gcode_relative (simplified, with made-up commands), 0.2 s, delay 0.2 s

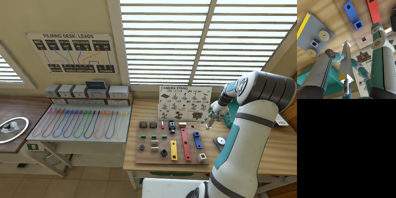R 586 -246 984, 0 0 -100, 99 12 0, 16, tips 0 -16 145, 93 -30 144, 9 14 145, -8 14 145, -93 -30 143. Base. Camera 24 188 1722, 70 3 -71, 4 -100 0

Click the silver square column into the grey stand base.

G91 G1 X-22.4 Y-47.5 Z4.8 A-0.2 B-0.1 C3.2 S1.2
